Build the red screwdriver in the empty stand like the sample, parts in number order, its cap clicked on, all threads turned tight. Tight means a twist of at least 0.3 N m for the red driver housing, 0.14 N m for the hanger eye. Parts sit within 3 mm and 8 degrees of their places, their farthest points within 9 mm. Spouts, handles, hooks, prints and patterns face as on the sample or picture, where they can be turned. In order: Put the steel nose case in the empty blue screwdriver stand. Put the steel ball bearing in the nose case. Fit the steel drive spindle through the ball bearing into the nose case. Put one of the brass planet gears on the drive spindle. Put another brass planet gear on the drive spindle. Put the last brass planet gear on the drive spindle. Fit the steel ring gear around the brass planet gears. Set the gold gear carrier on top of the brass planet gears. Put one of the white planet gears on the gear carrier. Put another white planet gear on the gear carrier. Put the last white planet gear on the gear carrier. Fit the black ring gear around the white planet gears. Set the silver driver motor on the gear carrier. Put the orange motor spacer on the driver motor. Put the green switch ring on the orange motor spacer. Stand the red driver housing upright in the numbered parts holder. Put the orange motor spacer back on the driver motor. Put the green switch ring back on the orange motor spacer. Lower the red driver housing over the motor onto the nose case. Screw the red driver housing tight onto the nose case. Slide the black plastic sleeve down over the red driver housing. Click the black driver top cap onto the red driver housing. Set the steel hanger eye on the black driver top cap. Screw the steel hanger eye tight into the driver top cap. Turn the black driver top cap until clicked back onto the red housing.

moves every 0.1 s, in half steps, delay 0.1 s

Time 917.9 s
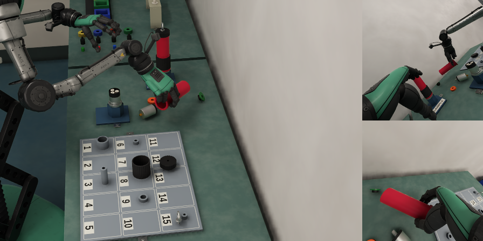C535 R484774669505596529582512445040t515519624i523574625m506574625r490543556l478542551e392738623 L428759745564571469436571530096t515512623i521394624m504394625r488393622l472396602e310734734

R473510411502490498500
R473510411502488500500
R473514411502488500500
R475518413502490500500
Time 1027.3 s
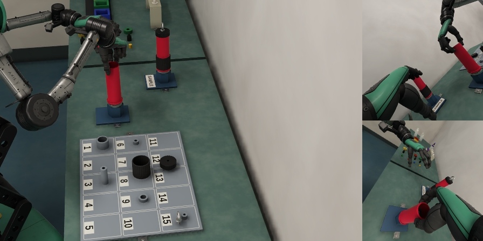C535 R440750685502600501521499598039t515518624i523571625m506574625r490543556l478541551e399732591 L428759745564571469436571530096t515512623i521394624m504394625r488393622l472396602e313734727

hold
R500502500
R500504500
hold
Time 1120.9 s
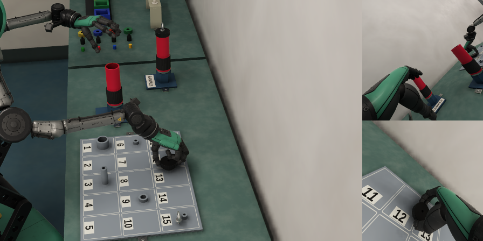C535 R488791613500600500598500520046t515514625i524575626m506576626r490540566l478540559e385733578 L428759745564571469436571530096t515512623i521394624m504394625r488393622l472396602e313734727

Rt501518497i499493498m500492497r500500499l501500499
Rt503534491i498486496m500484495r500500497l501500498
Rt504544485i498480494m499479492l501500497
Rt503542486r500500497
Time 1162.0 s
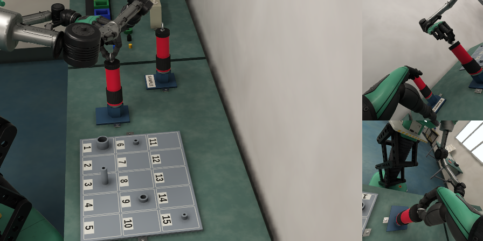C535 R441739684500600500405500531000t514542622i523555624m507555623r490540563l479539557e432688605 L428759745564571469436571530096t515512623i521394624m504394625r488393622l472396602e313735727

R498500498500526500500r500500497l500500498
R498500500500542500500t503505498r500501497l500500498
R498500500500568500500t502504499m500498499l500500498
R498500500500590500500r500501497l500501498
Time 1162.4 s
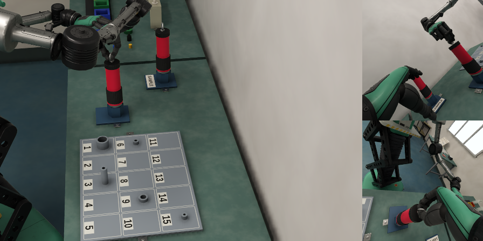C535 R441739685500600500412500548000t515542622i523554624m506555624r490540559l479540554e431688600 L428759745564571469436571530096t515512623i521394624m504394625r488393622l472396602e313735727

R498500502500602498500e479478419
R498500502500604498500r500501498l500501499
R498500502500598500500
R498500504500594500500t502502500i500498499m500498500r500502499l500501499
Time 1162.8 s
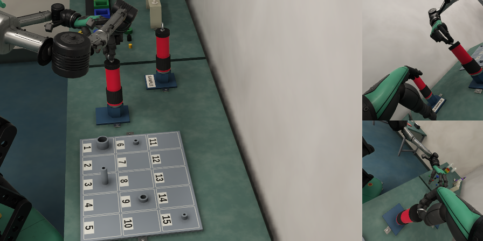C535 R440739685501600499461501592000t514542622i523554624m506555624r490541557l478541552e428684585 L428759745564571469436571530096t515512623i521394624m504394625r488393622l472396602e313734727

R498500504500592498500m500499500
R498500504500592498500t503501500
R500502502500592498500t503501500i500499500r499500501l501500501
R500502504500598498500t503500500m500500501r499499502l501499502
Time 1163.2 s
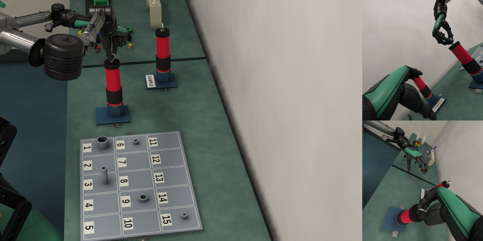C535 R440739686500600499525501597000t514541623i523554624m506555624r490543556l478542551e425682578 L428759745564571469436571530096t515512623i521394624m504394625r488393622l472396602e313734727

R502502504500604498500t502499500i500500501r500499503l501499502
R502502504500606498500r500499503l500499503
R504500502498606498500t502499500i500501500r500499503
R504500502496606498500t502499501r500499503l500499503e524530595
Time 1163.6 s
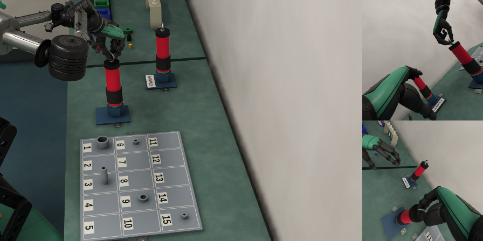C535 R441739686499600501582500558001t514539623i523554625m506556625r490542559l479541553e427686585 L428759745564571469436571530096t515512623i521394624m504394625r488393622l472396602e313734727

R504500502496606498500r500499503l501499502
R502500502496604498500l501499502
R500502500496600498500t501500500r500500502e506516596
R500502500496592498500m500500499l500500501e511468588
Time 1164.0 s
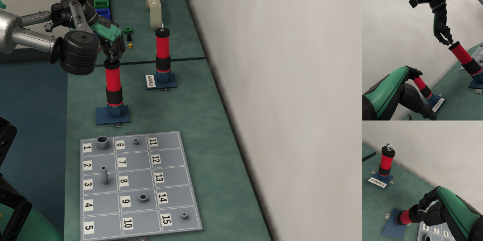C535 R441739686499600501599501488003t514538624i523555625m506557626r490541563l479539557e431693604 L428759745564571469436571530096t515512623i521394624m504394625r488393622l472396602e313734727

R502498500498574498500e515436568
R504496498498552498500e510444546
R502498498498530500500r500500501e503468526
Rt502502500
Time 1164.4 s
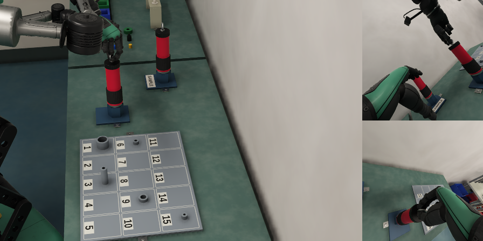C535 R442739686500600501580500440005t514537624i523555625m506558625r490541564l478539558e433685617 L428759745564571469436571530096t515512623i521394624m504394625r488393622l472396602e313735727

Rm500498500
R500500498498500500500r500500499
hold
hold
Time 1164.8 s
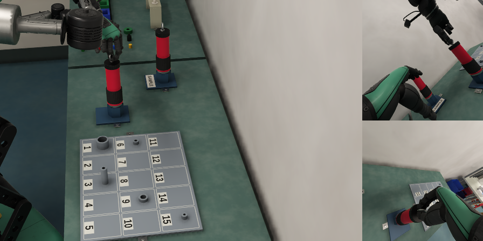C535 R442739686500600500576500435004t514537624i523555625m507557625r490541564l478539558e433683619 L428759745564571469436571530096t515512623i521394624m504394625r488393622l472396602e313734727

R500498502500470500500t501501500m500500499e505472482
R498498502500440500500t500501500m500501500r500500501
R498498500500418502500t500499500i500501500
R496500498500408502500t500498500i500502500m500502501e499482424
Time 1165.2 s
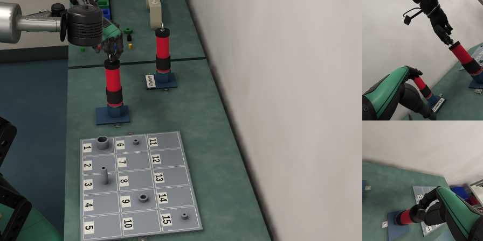C535 R442739686500600500588500452004t515537625i523555625m507557625r490541564l478539558e434679616 L428759745564571469436571530096t515512623i521394624m504394625r488393622l472396602e313734727

R496498500502396502500t500496500i500502500m500503500
R494500500502390502500t500496500i500502500m500503500
R494500498502396502500t500492500i500508500m500508500l500500501
R494498498502404500500t500488500i500515500m500512500r500500501
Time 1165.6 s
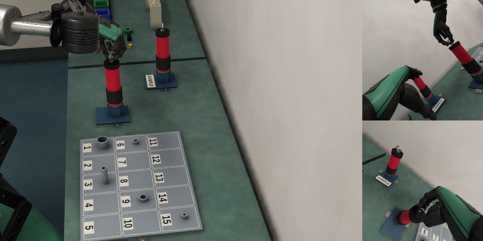C535 R441739687500600499598500520011t514534625i524559625m507560625r490541564l478539558e432677598 L428759745564571469436571530096t515512623i521394624m504394625r488393622l472396602e313734727

R496498498502404502500t500489500i500516499m500511500l500500501
R498500498502400502500i500507500l501500501
R500500498502404502500r500500501
R500498496502410502500t501499500i500498501
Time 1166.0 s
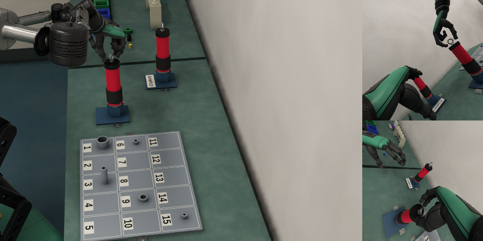C535 R440739686500600499562501579037t514522625i524575625m507572625r490541565l478539559e427676583 L428759745564571469436571530096t515512623i521394624m504394625r488393622l472396602e313734727

R502498498502414502500
R502498498502416502500i500499500e504492508
R502500498502416502500
R502498498502412502500
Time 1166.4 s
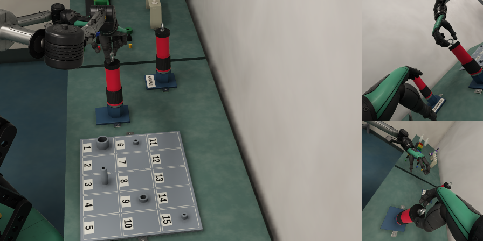C535 R440739685500600499505501600037t515521625i524573626m507573625r490541566l479539559e426675580 L428759745564571469436571530096t515512623i521394624m504394625r488393622l472396602e313734727

R502498496502404502500
R500498498502400502500
R500498498502406502500
R500500498500422502500
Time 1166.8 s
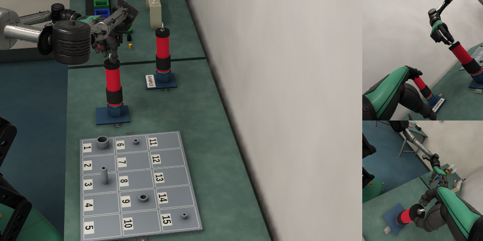C535 R440739685500600500443500582037t515521625i524573625m507573625r490541566l479539559e430677589 L428759745564571469436571530096t515512623i521394624m504394625r488393622l472396602e313734727

R502500498500446500500
R500500498500468500500e507496532
R500498500500486500500
hold
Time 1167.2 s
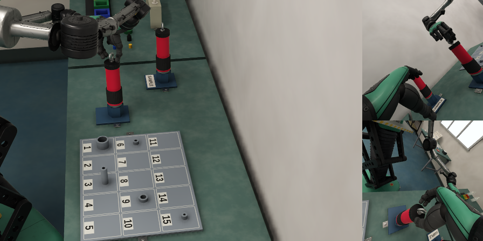C535 R441739685500600500415499552037t515521625i524573625m507573625r490541566l479539559e432678599 L428759745564571469436571530096t515512623i521394624m504394625r488393622l472396602e313734727

hold
Rt500504500i500496500m500496500
R500500500t500510500i500490500m500490500
Rt500512500i500488500m500488500
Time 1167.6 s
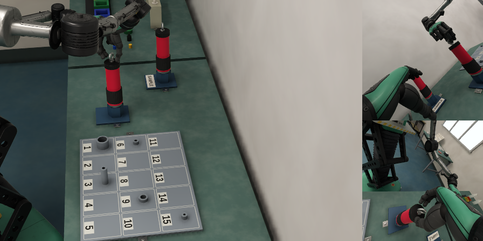C535 R441739685500600500414500551032t515523625i524570626m507570626r490541566l479539559e433678600 L428759745564571469436571530096t515512623i521394624m504394625r488393622l472396602e313734727

Rt500512500i500489500m500489500
Rt500508498i499496499m499496498r500500499
Rt500500499i500498500m500498500r500499500
Rt500501500i500498500m500499500
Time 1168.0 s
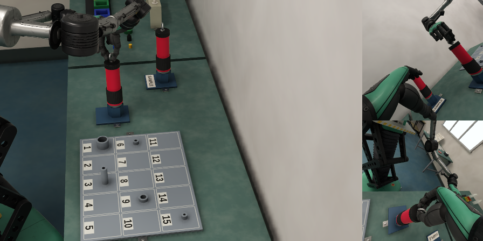C535 R441739685500600500414500551007t515536624i523559625m506559625r490541566l479539559e433678600 L428759745564571469436571530096t515512623i521394624m504394625r488393622l472396602e313734727

Rt501515495i499491497m500492497r500500499l500500499
Rt500498501i500499500m500499500r500500499
Rt500498500i501500500m500500501r500500501l500500501
Rt501502499i500498499m500498499r500500499l500500499
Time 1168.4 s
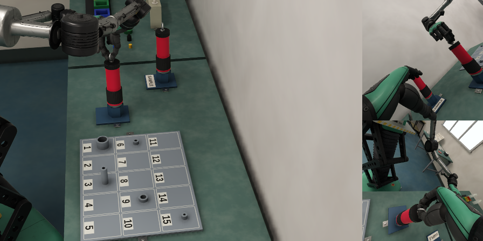C535 R441739685500600500414500551003t515539623i523556625m506556625r490540565l479539559e433678600 L428759745564571469436571530096t515512623i521394624m504394625r488393622l472396602e313734727

Rt501510497i499495498m499495498r500500497l501500497
hold
Rt501504499m500498499r500500497l501501497
Rm500498499r500500497
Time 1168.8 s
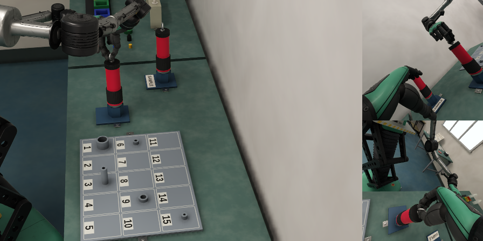C535 R441739685500600500414500551000t514542622i523555624m506555624r490540563l479539556e433678600 L428759745564571469436571530096t515512623i521394624m504394625r488393622l472396602e313734727

Rt502501500i499497499l500500498
Rr500500497l500500498
Rm500499500l500500498
Rt501501500i500498500r500501498l500501498
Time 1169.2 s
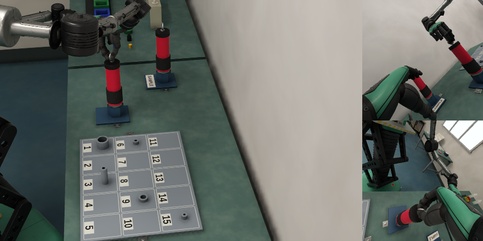C535 R441739685500600500414500551000t515541623i523555624m506555624r490540559l479540553e433678600 L428759745564571469436571530096t515512623i521394624m504394625r488393622l472396602e313734727

hold
Rt501500500r499502500l500501500
R500500498500506500500i500499500l500500501
R500500500500516500500t501499501m501500500r500501501l500500502
R498500500500528500500r500500502
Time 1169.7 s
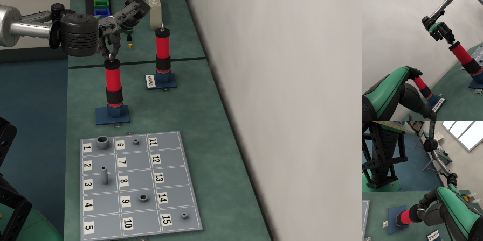C535 R441739685500600500415500553000t515540623i523555625m506555625r490542558l478541553e433678599 L428759745564571469436571530096t515512623i521394624m504394625r488393622l472396602e313734727

R498502500500546498500t501499500r500499502l501499502
R498502500498574498500t501500500m499500500r500499503l501499502
R498502502498596500500l500499502
R498500502500600500500t501500500r500500502l500500502
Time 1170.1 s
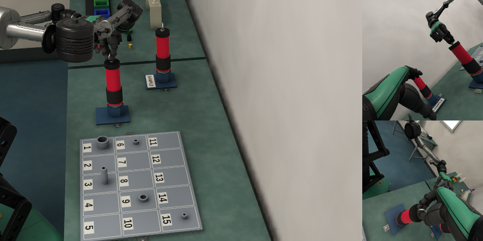C535 R440739685500600499443501582002t515538624i523554625m507556625r490541561l479540555e431677591 L428759745564571469436571530096t515512623i521394624m504394625r488393622l472396602e313734727

R498500502502594498500r500500502e480482451
R498500502500588498500t501500500l501500501
R500500504500584500500
R500502504500584500500m500499500r500500501l500500501
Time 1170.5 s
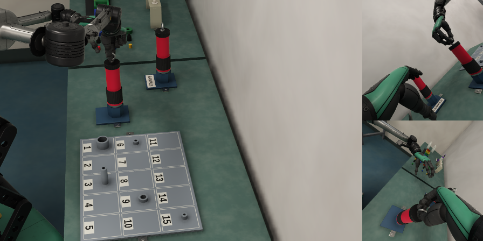C535 R440739685500600499504501600002t514538624i523554625m506556625r490541563l479540557e427674581 L428759745564571469436571530096t515512623i521394624m504394625r488393622l472396602e313734727

R500502502500588500500
R500500502500594498500t501500500
R502500504498600498500
R504500504498608498500
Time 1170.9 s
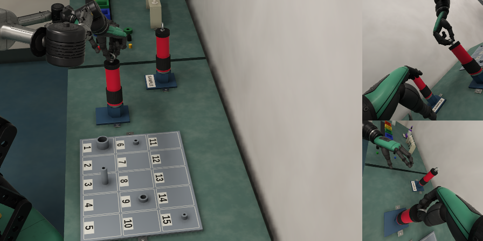C535 R440739686500600500562500578003t514537624i523554625m506557626r490541564l478540558e427675581 L428759745564571469436571530096t515512623i521394624m504394625r488393622l472396602e313734727

R504500502498612498500
R504500502498612498500
R504500500498612498500
R502500500498612498500e512514610
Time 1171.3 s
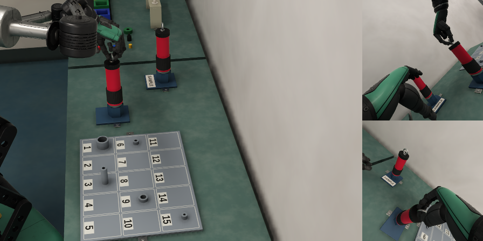C535 R441739686500600501599500513004t514536624i523554625m506557626r490541564l478540558e432677596 L428759745564571469436571530096t515512623i521394624m504394625r488393622l472396602e313735727

R502500500496604498500
R502500500496590500500e501500582
R500502498496568502500e500484556
R500498498498544500500e499478538
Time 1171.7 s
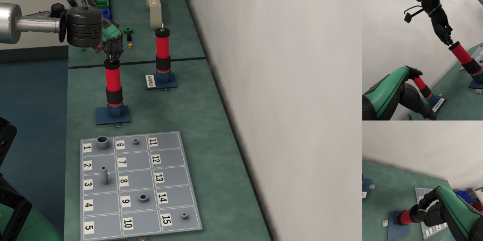C535 R442739686500600501585500447004t514536624i523554625m506556626r490541564l478540558e434680615 L428759745564571469436571530096t515512623i521394624m504394625r488393622l472396602e313734727

R500498498498524500500
hold
hold
R498498500500486502500e500482498
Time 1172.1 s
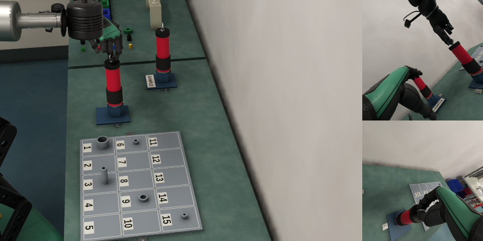C535 R442739686500600500576500435004t514536624i523554625m506557626r490541564l478540558e433677620 L428759745564571469436571530096t515512623i521394624m504394625r488393622l472396602e313735727

R498498500500472500500t501501500e502468488
R498498500500454500500t500499500m500501500
R498500500500442502500i500501500
R498498500500430502500t500497500i500502500m500503500e500484448
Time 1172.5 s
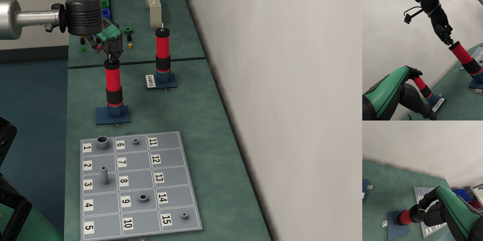C535 R441739686500600500589500455004t514536624i523554625m506557625r490541564l478540558e434673617 L428759745564571469436571530096t515512623i521394624m504394625r488393622l472396602e313734727

R496500500500420500500t500497500i500503500m500503500
R496500500502414500500t500495500i500504500m500504500
R496500500502412502500t500491500i500511500m500509500r500500501l500500501
R496498500502402502500t500488500i500517499m500513500
